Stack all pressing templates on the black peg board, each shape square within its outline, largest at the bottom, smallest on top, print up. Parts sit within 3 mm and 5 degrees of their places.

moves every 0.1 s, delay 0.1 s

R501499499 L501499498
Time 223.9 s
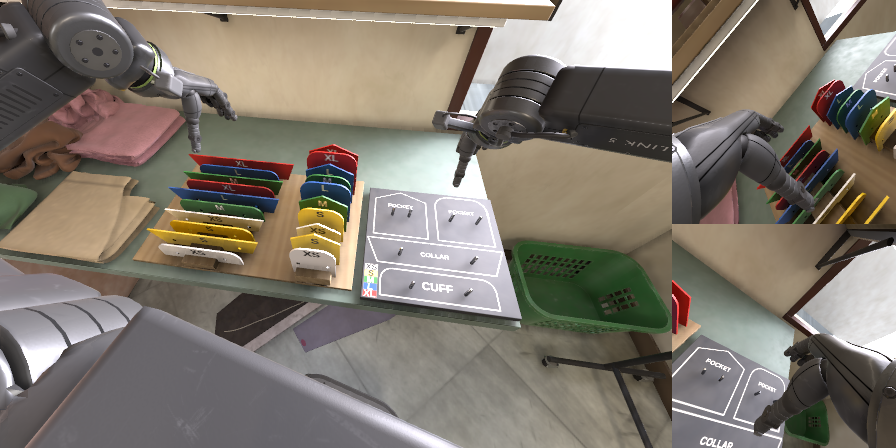C554 R556585345500600500537500593081t513490603i518589604m503590605r489590602l476588586e598527267 L444570351500600500462500407081t513510603i518411604m503410605r489410602l476412586e379551286 E521554

hold
Li501500500r500509501l500502501
R500500498 Lm501500500r500536496l502520506
L500499499i502500500m502500500r502554473l505545497
Lr502546457l506552474
Lr502522461l504535460
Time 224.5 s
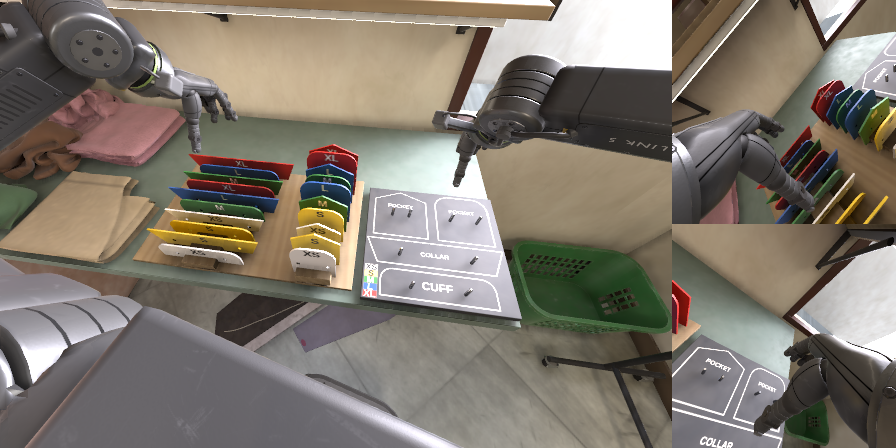C554 R556585345500600500537500593081t513490603i518589604m503590605r489590602l476588586e598527267 L444570351500600500462500407081t513510603i519411604m504410605r489444598l478432591e379551286 E521554

Lr501504479
Ll500501486
Lr500500498l501500498
Lr500500497l500500498 B496503503
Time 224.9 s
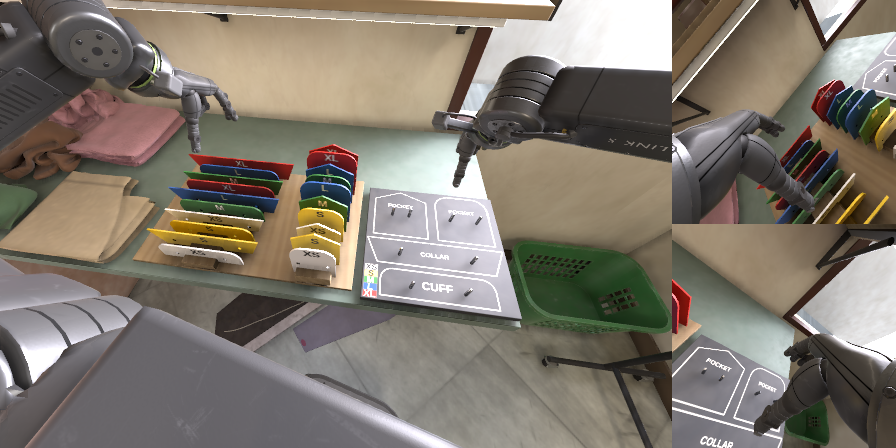C554 R556585345500600500537500593081t513490603i518589604m503590605r489590602l476588586e598527267 L444570351500600500462500407081t513511603i520411604m505410605r492467559l482468552e379551286 E521554

Lr500499497 B486512510
Lr500500498l500499498 B474522518
Lr500500499 B465530524
B462532526
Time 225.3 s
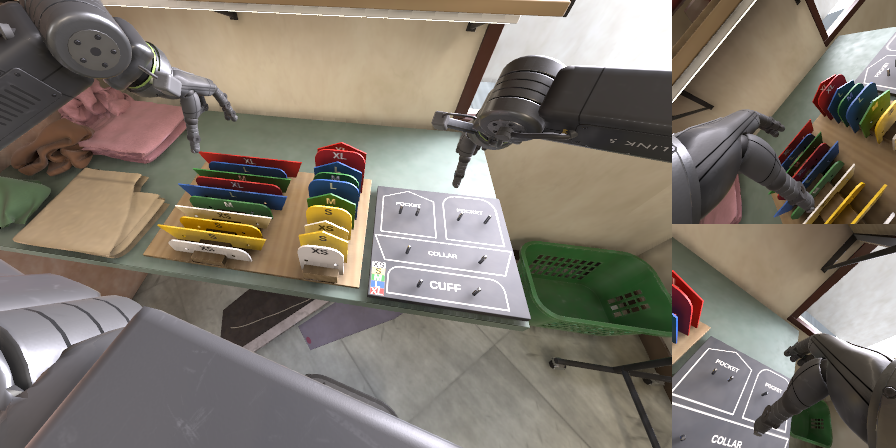C554 R555586344499600500537501593081t513490603i518589604m503590605r489590602l476588586e593527265 L444570350500600500462499407081t513511603i520411604m505410605r492466556l482467550e373551282 E521554

B466528523
B476520516
hold
hold
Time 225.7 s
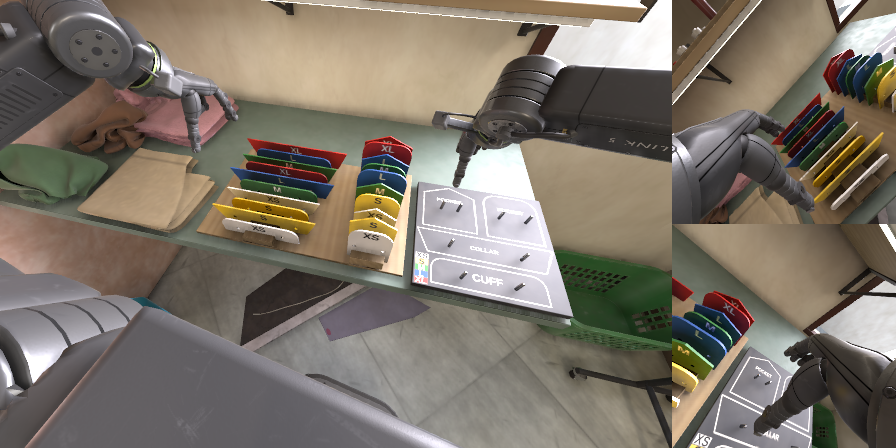C553 R558585345501600500538500593081t513490603i518589604m503590605r489590602l476588586e601528268 L446570351501600500462500407081t513511603i520411604m505410605r492466556l482467550e382551288 E521554

hold
hold
hold
hold
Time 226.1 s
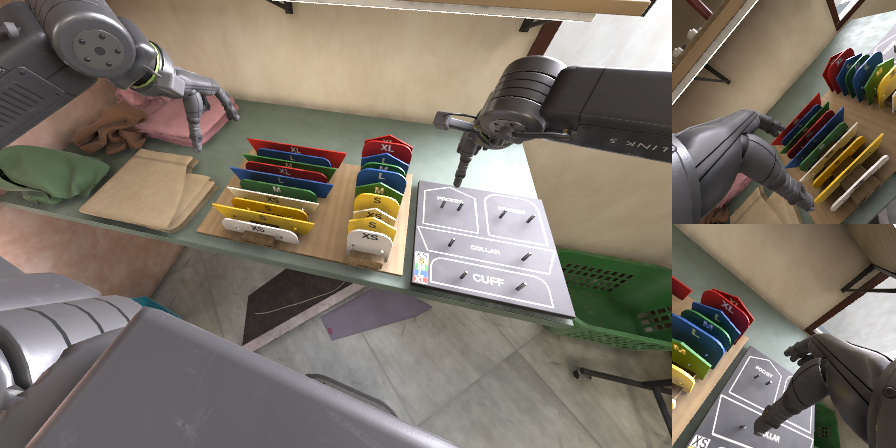C554 R556586345500600499538501593081t513490603i518589604m503590605r489590602l476588586e597527266 L444570351500600499462499407081t513511603i520411604m505410605r492466556l482467550e378551286 E521554

hold
hold
hold
E490498
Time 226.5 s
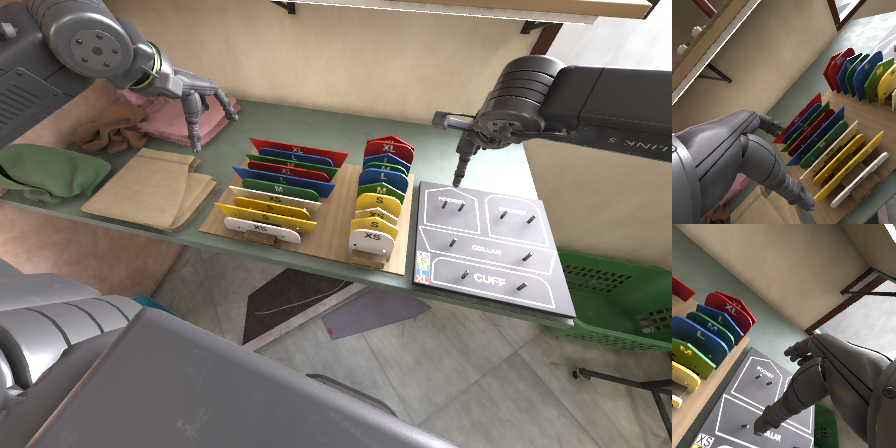C554 R556585345500600500537500593081t513490603i518589604m503590605r489590602l476588586e598527267 L445570351500600500462500407081t513511603i520411604m505410605r492466556l482467550e379551286 E521554

E467495
R499498498 E443491
E432489
E445491
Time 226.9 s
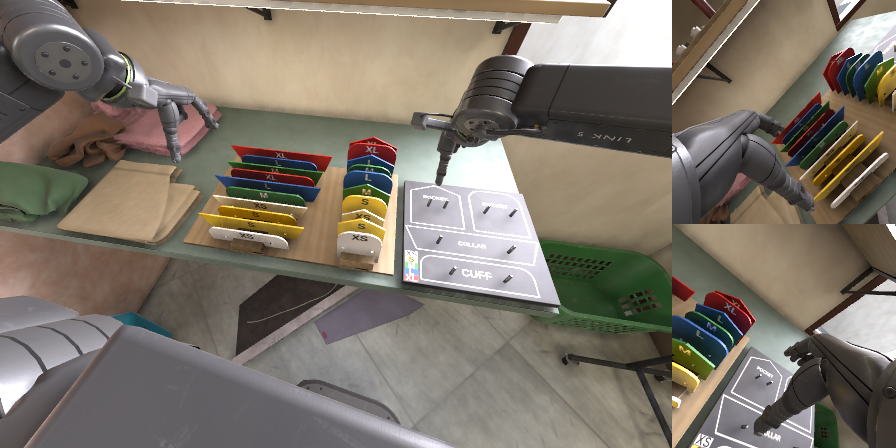C553 R544586350500600500528500596081t513490603i518589604m503590605r489590602l476588586e594528277 L432570345500600500472500404081t513511603i520411604m505410605r492466556l482467550e374551274 E515553

hold
hold
hold
hold
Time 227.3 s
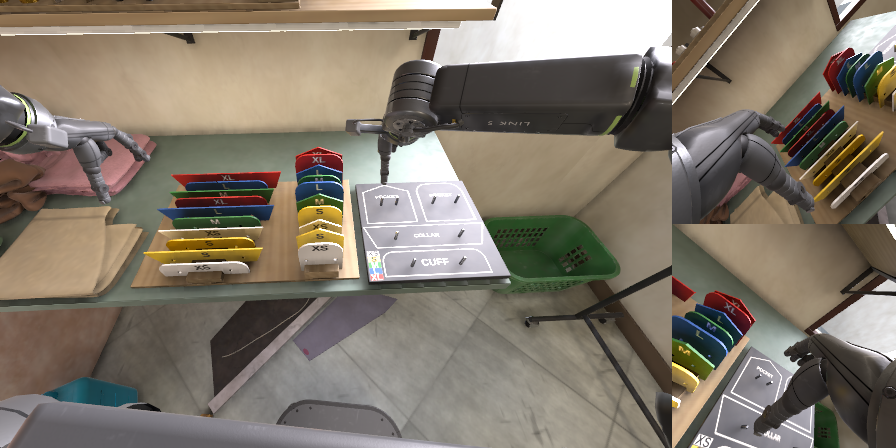C551 R521586356500600500510500600081t513490603i518589604m503590605r489590602l476588586e583528294 L412571331500600500490500400081t513511603i520411604m505410605r492466556l482467550e368552250 E505551

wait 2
R502500499500500501500t500501500i500499500m500499500r500499500l500499500 L501500500501502502500t500499500i500503501m500501500
R502501500500500502500t500506501i500494501m500493500r500493500l500495503 L501501502503505505500t500494501i500509501m500507500
R503501501501500503500t500511501i500488501m500488500r500488500l500492504 L501503505505509508500t500489501i500514501m500512500
R503502501501500504500t500515501i500486501m500488500r500488500 L501504507507512511500t500485501i500512500m500512500
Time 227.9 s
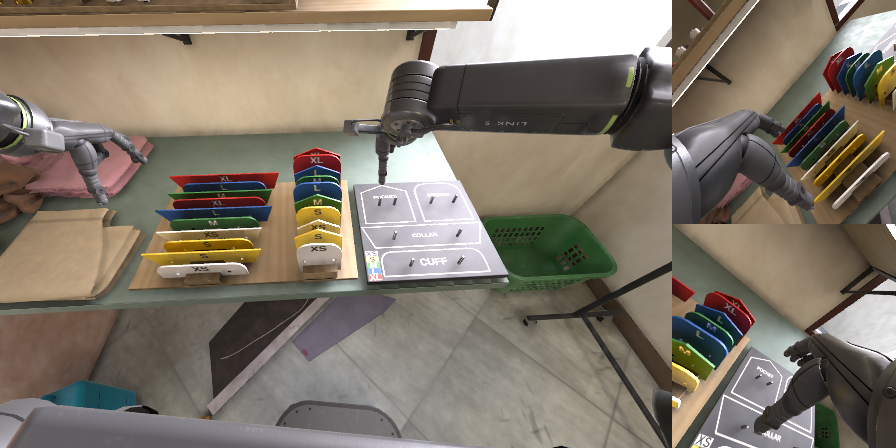C551 R521586357499600500509500600081t513491604i518587605m503588605r490588602l476586586e584528294 L412571331499600501489501401081t513509604i520414605m505412605r492466556l482467550e368552249 E504551

R504502502501500505500t500513500i500488500m500488500r500488500l501493503 L501505509509514514500t500487500i500511500m500512500
R505503502501499506500t500512500i500489500m500488500r500488500l501492502 L501505510510515515500t500488500i500511500m500512500
R506503504502499507500t500512500i500489500m500488500r500488500l500488502 L501505510510516516500t500487500i500512500m500512500
R507504504502499508500t500513500i500488500m500488500r500488500l500485501 L500506510510516516500t500486500i500511500m500512500e500504500
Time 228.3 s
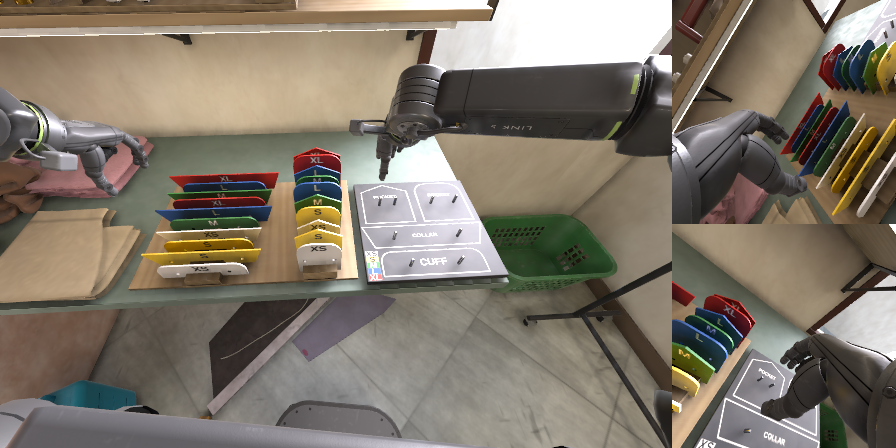C551 R522587358493600501509500600049t513509604i518569606m503570605r490570602l477575591e587531293 L411573335484598513472508404048t513491604i520432606m505430605r492466556l482467550e368552249 E504551

R507504504502500509500t500504500i500495500m500494500r500494500l500492500e509509498 L501505510510517517500t500489500i500512500m500512500e500507500
R507505504502500510500t501510498i500495499m500497499r500494500l500493500e514512495 L501505509510517517500t500490500i500506500m500512500
R508504505502500510500t500499500i500497500m500498500r500498500l500499500e514511495 L501504509510517517500t500495500i500506500m500505500
R508505505502499510500t500503500i500496500m500496500r500496500l500496500 L501506509510516516500t500497500i500504500m500505500
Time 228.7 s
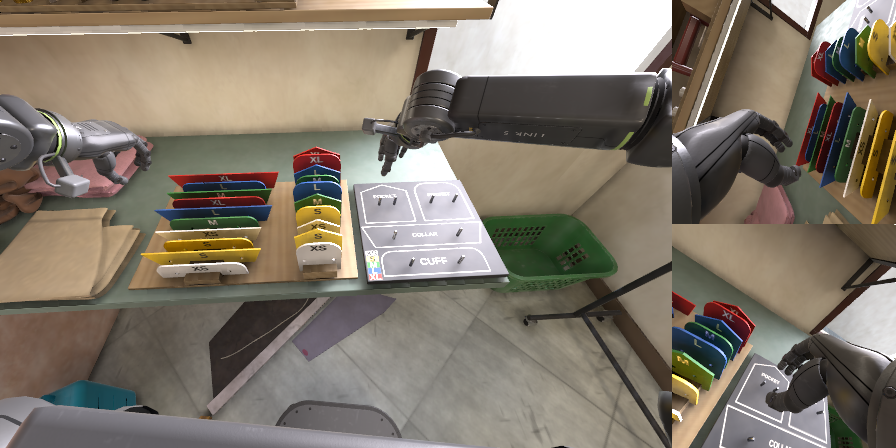C551 R523588359485599503508499600032t513517604i518561605m503562605r490562602l477564592e590533292 L411574338471592526455511412024t513479605i520444606m505442605r492466556l482467550e368554249 E504551

R508505505502499510500t500504500i500497500m500498500 L501505509510516516500t500500499i500502500m500501500
R508505504502499511500t502521494i500489497m500494498 L502505508510516516500t501491497i499505498m500506498r500500499l500500499
R508505504502500511500t499500500i500499500m500499500 L502504508510516517500t500499500i500501500m500501500l500500499
R508505504502500511500t500509498i500495499m500496500 L502504507511516517500t500496499i500503499m500503499e501508496
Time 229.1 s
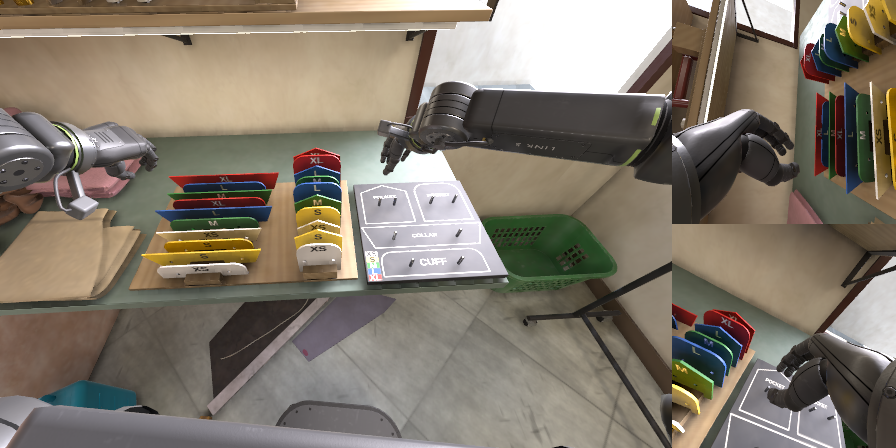C551 R525591362472596505507497600013t514529602i518553604m503557604r490558602l477560592e596538289 L411577343460580544435510424012t513473603i519448605m505448605r492466555l482467550e368556248 E504551

R507505504502500510500t499490503i500506501m500501501 L501503507511516517500t501489497i500506498m500505498r500500498l500500498e501510497
R507504504502499510500i500504501 L501503507511515517500t500501501i500499500m500499500r500500501l500500501e500508496
R507504504502499510500 L502502506511515517500t500499500i500501500m500501500r500499500l500500501
R508504504502499510500 L503502505511515517500t499507503i500495502m500496502r500500501
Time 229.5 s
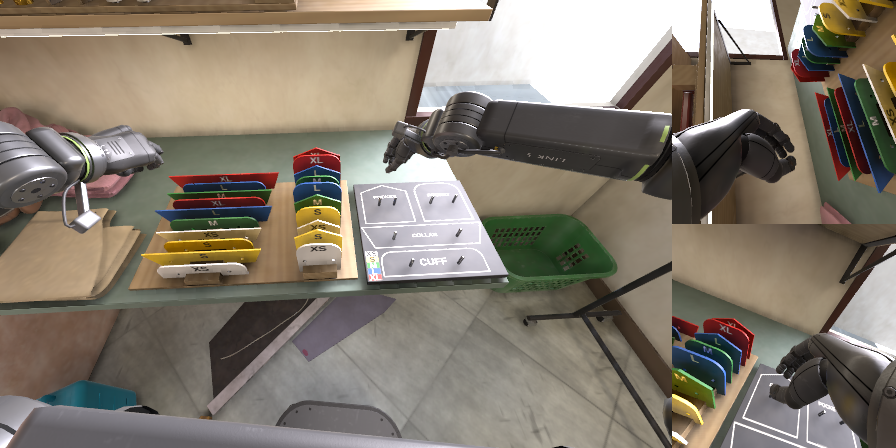C551 R527592363463593507508496600019t513525604i518556605m503557605r490558602l477560592e598541287 L411577346456568559423505436003t514467602i519452604m505451603r492467554l482467549e368558247 E504551

R508504503502500511500 L504501504511515517500t499504501
R508504502502500511500 L504500504511514518500
R508503502503500511500 L504500504511514518500
R508503501503499510500 L504499504511514518500
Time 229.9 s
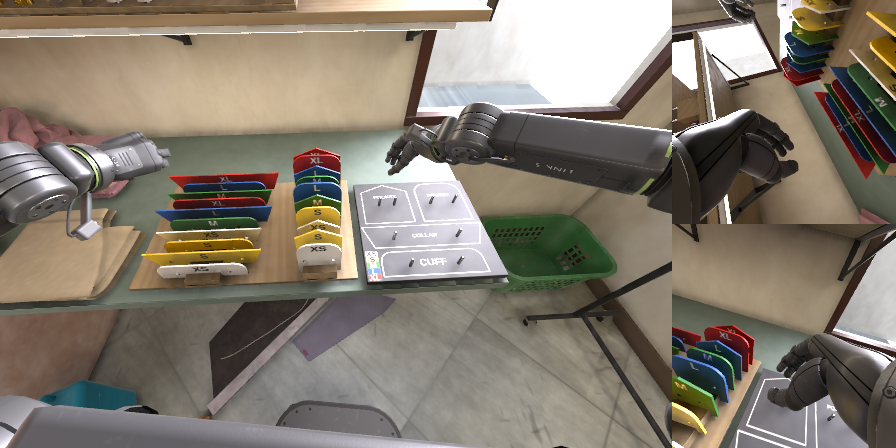C551 R529594365451587509508495600024t513521605i518558606m503558605r490558602l477560592e602546284 L412578349456548576412495452014t512474604i519447606m505448605r492466555l482467550e368560245 E504551

R508502501503499510500 L503500503511514518500
R507502500502500510500 L503500503511513518500
R507501500502500510500 L503500502512513518500
R507501500502500510500 L504499502512512518500
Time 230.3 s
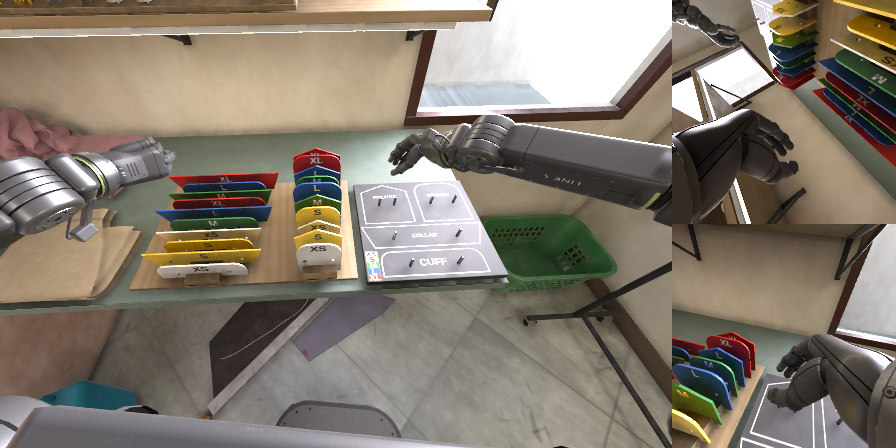C551 R531594365441580511508492599024t513521605i518558606m503558605r490558602l477560592e605550282 L413577350461529587408482465014t512474604i519447606m505447605r492466555l482467550e368561243 E504551

R507501500503500510500 L504499502512512519500e501509497
R506501500503500510500 L504499502512512519500e501508498
R505501499502500510500 L504499502513511519500e501508498
R505501499502500510500 L503499502513511519500
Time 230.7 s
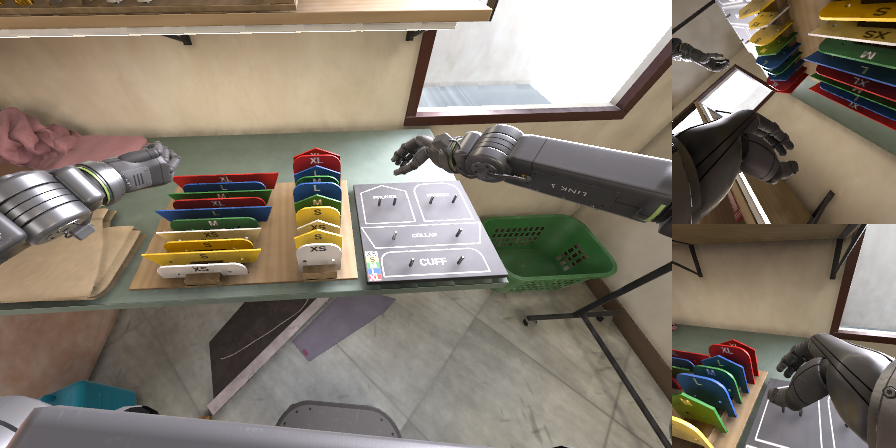C551 R532595366434574513508490599024t513521605i518558606m503558605r490558602l477560592e607552280 L414576352468511594409469473014t512474604i519447606m505447605r492466555l482467550e368563242 E504551

R505500498502500511500 L503499502513510519500
R505500498502499511500 L504500501513510519500
R505499497502499511500 L504500501513510519500
R505499497502500510500 L504500501514510519500
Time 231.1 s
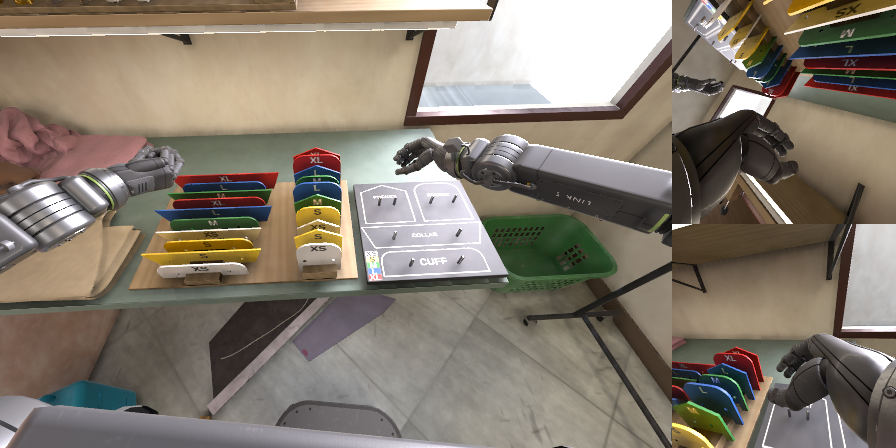C551 R534594366424564514509489599024t513521605i518558606m503558605r490558602l477560592e609554278 L416576353481488597415451478014t512474604i519447606m505447605r492466555l482467550e368564241 E504551

R504499497502500510500e502499497 L504501502514510519500
R503499497502500510500e501494499 L505501502514509519500
R502498498502500510500e498487502 L505502503513508520500e501505503
R502498498502500510500 L505503503513508520500e502506505
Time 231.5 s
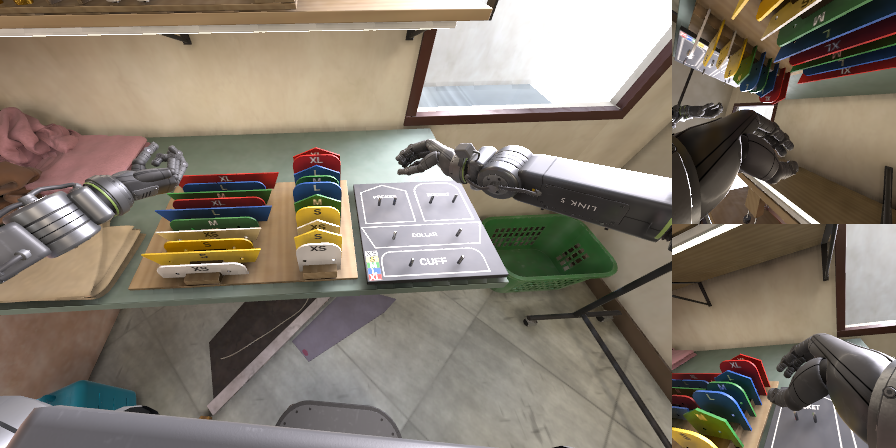C551 R534594365418556515510488599024t513521605i518558606m503558605r490558602l477560592e610554277 L417575354494472596424439478014t512474604i519447606m505447605r492466555l482467550e368565241 E504551

R502498497502500510500 L505504504513508520500e502507506
R502498497502500510500 L505505504514508520500e503510507
R502498496501500510500 L506506504514508520500
R502497496501500510500 L507507504514507520500
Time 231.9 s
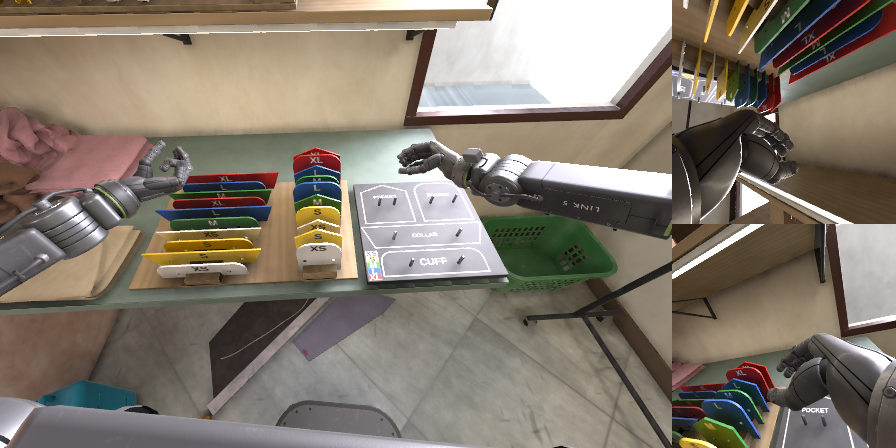C551 R535593365413546516512487598024t513521605i518558606m503558605r490558602l477560592e609550277 L419576355510458590437427474014t512474604i519447606m505447605r492466555l482467550e369568243 E504551

R501497497501500511500 L507507505514507520500
R501497497501500511500 L507508505514506520500
R500497497502500511500 L507508506514506520500
R500497497501501510500 L509509507514506520500
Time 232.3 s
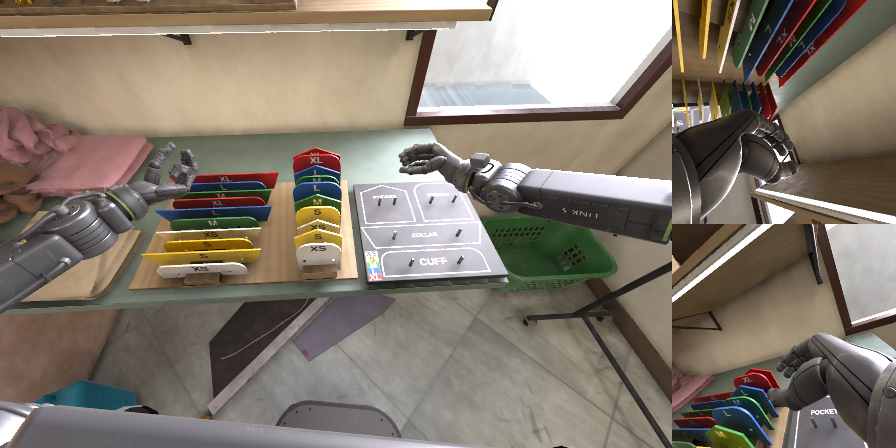C551 R535592364407533517513487598024t513521605i518558606m503558605r490558602l477560592e609552277 L422579357530448580454419464014t512474604i519447606m505447605r492466555l482467550e370575246 E504551

R500496497501501510500 L510509508513506520500
R501496497501501510500 L511510509513506520500
R500496498501500511500 L511511510513506520500
R500496498501500511500e498504502 L512512511513506521500
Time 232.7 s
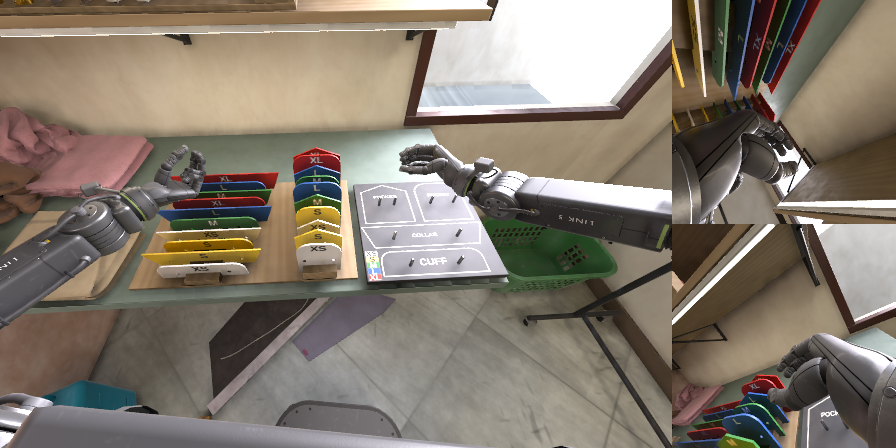C551 R535591364405524518516487598024t513521605i518558606m503558605r490558602l477560592e610554277 L426582359545445570468417455014t512474604i519447606m505447605r492466555l482467550e372578249 E504551

R499497498501500511500e498505502 L514512513513506521500
R499497498501501510500 L515512514513506521500
R499497498501501510500 L516513515513506521500
R500496499501501510500 L516513516513506521500
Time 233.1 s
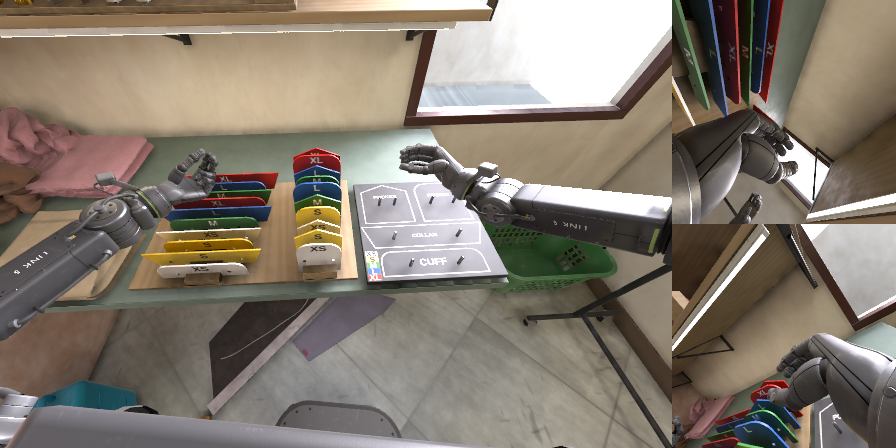C551 R535589363403512519517488598024t513521605i518558606m503558605r490558602l477560592e609556277 L431586363562447557483419444014t512474604i519447606m505447605r492466555l482467550e375584254 E504551

R500496498500501511500 L518514516513506521500
R500496499500501511500 L519513517513506521500
R499497499500502511500 L519513518512506521500
R499497499500502510500 L518511518511506520500
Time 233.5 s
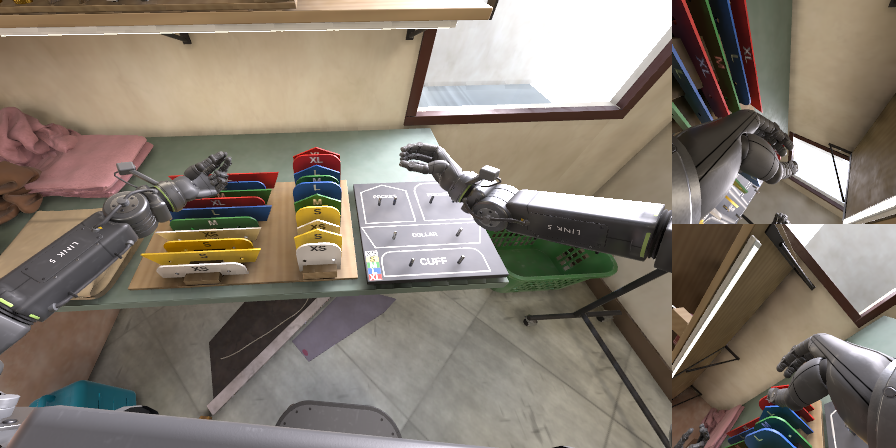C551 R535588363402500520520490597024t513521605i518558606m503558605r490558602l477560592e609558277 L437591369578456545497426432014t512474604i519447606m505447605r492466555l482467550e380588261 E504551

L514508512508504514500
L508504506
hold
L501499499500500501500
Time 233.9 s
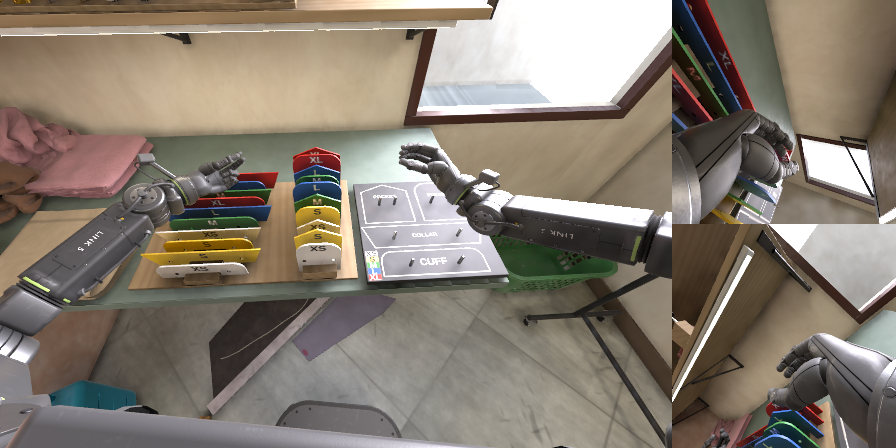C551 R534587363403492522522492597024t513521605i518558606m503558605r490558602l477560592e608560277 L442594373587466536505434425014t512474604i519447606m505447605r492466555l482467550e383591267 E504551

hold
L500499499
hold
hold
